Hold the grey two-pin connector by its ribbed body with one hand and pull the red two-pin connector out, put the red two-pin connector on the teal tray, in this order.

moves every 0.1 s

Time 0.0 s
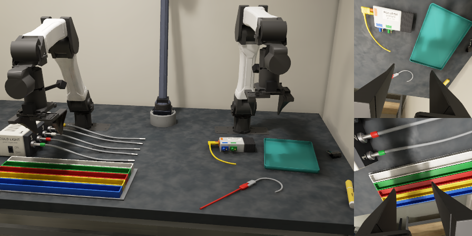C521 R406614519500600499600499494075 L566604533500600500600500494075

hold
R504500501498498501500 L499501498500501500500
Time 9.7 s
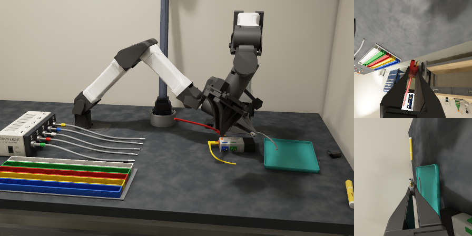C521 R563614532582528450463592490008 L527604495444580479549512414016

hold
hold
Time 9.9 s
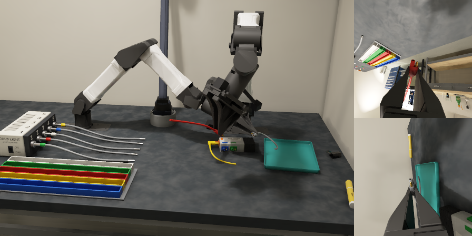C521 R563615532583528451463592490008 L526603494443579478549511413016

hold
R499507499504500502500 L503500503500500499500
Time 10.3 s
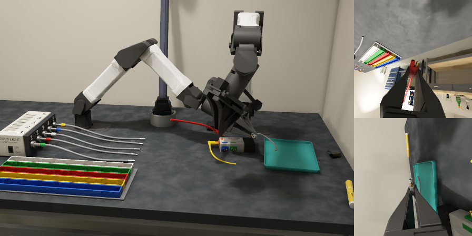C521 R563616532582531452461592493008 L528603495444580478549510414016

R495502487509504502500 L534499525504498493500
R494500485510504501500 L541500530504498491500
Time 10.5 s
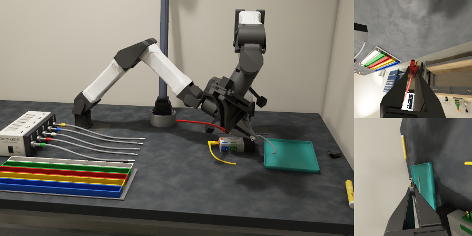C521 R562617530581535452460592499008 L534603499448583479551511414016

R493498484510504501500 L544500532504498491500
R493499484510504501500 L545500533505498491500
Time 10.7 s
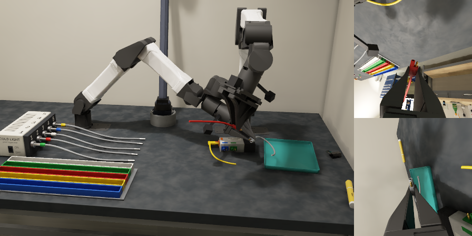C521 R561617527579538453459591506008 L542604505453586480553509415016

R493499483510504501500 L545500533505498491500
R493498483510504501500 L544500533505498491500
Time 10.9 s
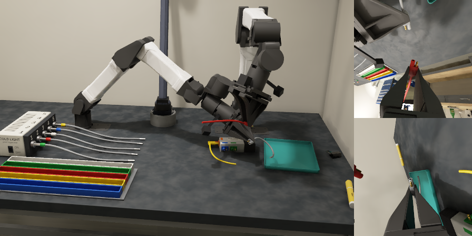C521 R560617524578542453459590513008 L550604511458589482555509417016

R493499483510504501500 L543500533505498491500
R493501484510505502500 L543500534505498491500
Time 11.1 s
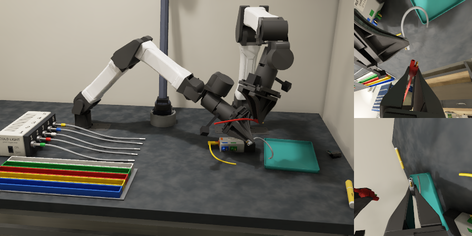C521 R558617520576545454459589519008 L558604516464592484556508418016

R493503484510505502500 L543500534505498491500
R492503484511504502500 L542500533505498491500
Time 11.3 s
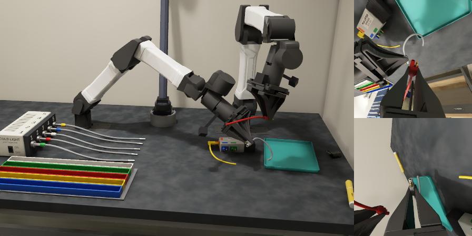C521 R557617517574549454459587526008 L567604522470594487558507419016

R493502484511504502500 L543500533505498491500
R493502484511504502500 L544500534505498491500
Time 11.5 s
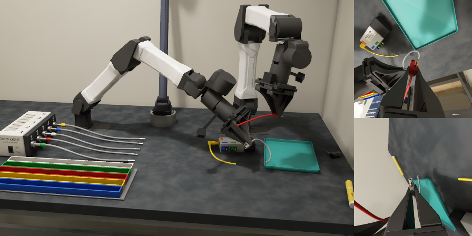C521 R556617514573553456459585533008 L575604528476596489560506420016

R492503484510504502500 L544500535505498491500
R492503484510504502500 L544504535505499491500
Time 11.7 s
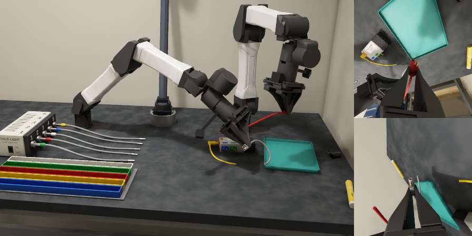C521 R554617511571556458459582540008 L583604534482598491562504422016

R493503484510504502500 L543511534505499491500
R493503484511505502500 L540525532505498491500
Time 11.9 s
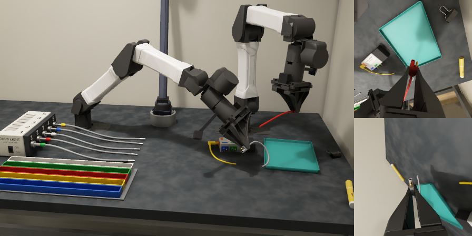C521 R553617508570559459459579545008 L591605540488599494563503422016

R492505484511505502500 L536539528504498491500
R492514485511504502500 L528549521504499492500
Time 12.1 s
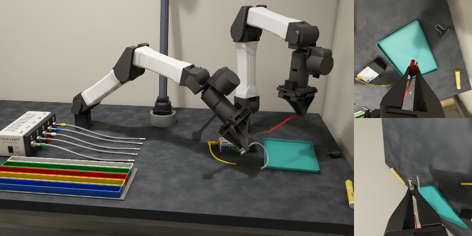C521 R552617505568563461460575552008 L598612546494600497564502424016

R492523486510504501500 L520552514503499493500
R493531488510504502500 L512549507
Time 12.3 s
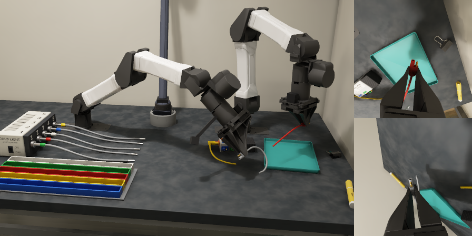C521 R550621503566566464461571558008 L603622549498600499565500424016

R495533491509504502500 L505543503501500498500
R497527495507503501500 L502533501
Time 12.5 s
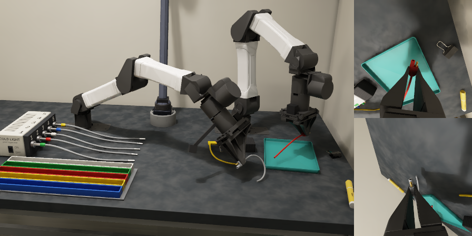C521 R549627501565569466461567563008 L604631549500600499565500424016

R498518497505502500500 L501522501
R499510499 L501512501
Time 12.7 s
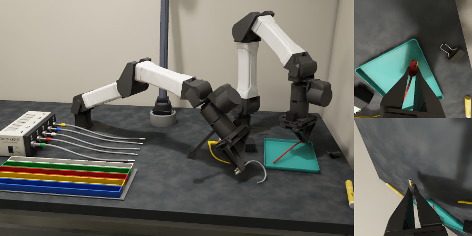C521 R549631500564569467462566565008 L604635549500600500565500424016

hold
hold
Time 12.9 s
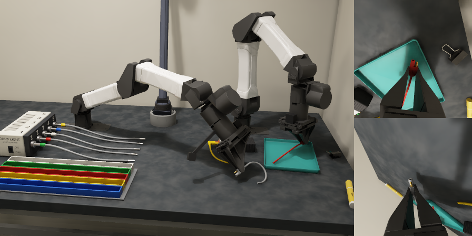C521 R549631500564570468462565566008 L604636550500600500565500424016

hold
R502508500 L498506496
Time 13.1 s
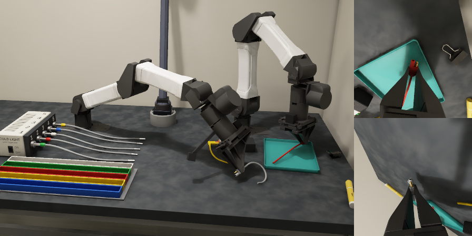C521 R549631500564570468462565566008 L604636550500600500565500424016

R504514500 L496512493
R504516499 L497514494
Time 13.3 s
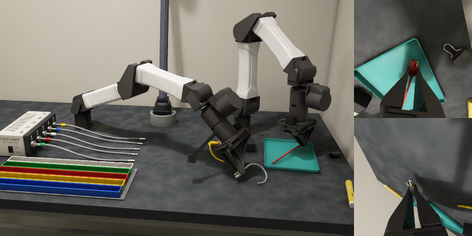C521 R549634500564570468462565566008 L603638548499600500565500424016

R504514499 L498514496
R503510500 L499510498
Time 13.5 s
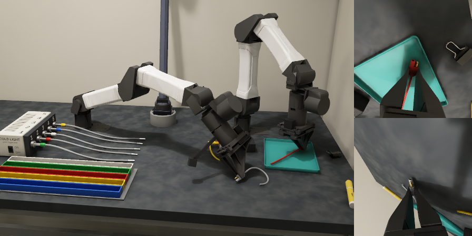C521 R550636500564570468462565566008 L602641548499600500565500424016

R502507500500500500510 L500506499500499499511
R500506501501500501509
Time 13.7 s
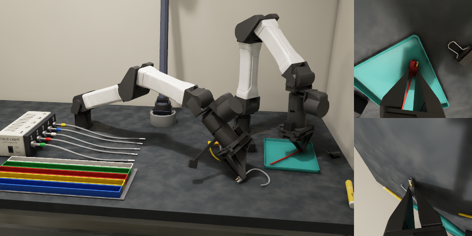C521 R551636499565569467463566565017 L602642547500600500565500424018

hold
hold
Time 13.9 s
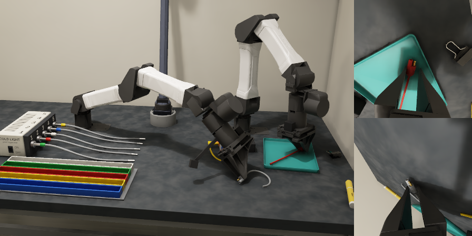C521 R551636499565569467463566565017 L603642547501600499565499424027

hold
hold
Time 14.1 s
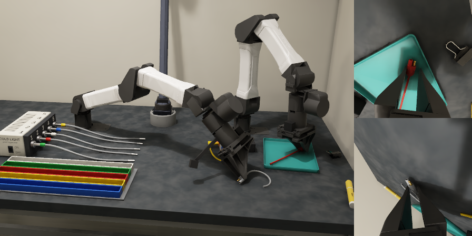C521 R551636499565569467463566565017 L603642547501600499565499424027

hold
L498501502
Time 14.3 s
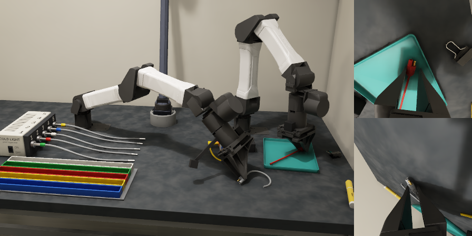C521 R551636499565569467463566565017 L603642547501600499565499424027

R497503505 L498494502
R495500508 L498484502501500501513
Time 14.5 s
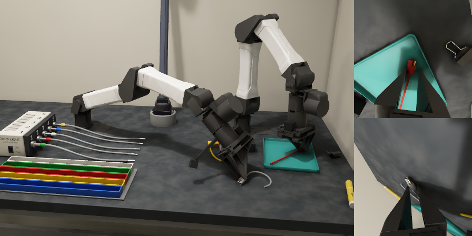C521 R551636499565569467463566565017 L603641547500600500565500424027

R492497513 L499470501
R489493518502500501523 L499461501
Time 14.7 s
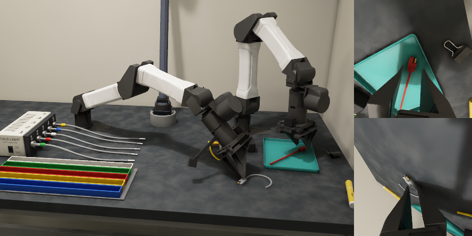C521 R550635501564570468462565566017 L603637547500600500565500424040

R487482522 L499465501
R487471524 L499475501
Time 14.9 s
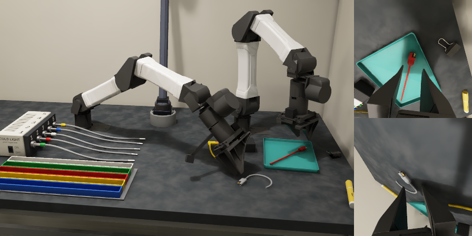C521 R548633505564570468462565566040 L602629548500600500565500424040

R489469521 L499487501
R492472514 L499494500
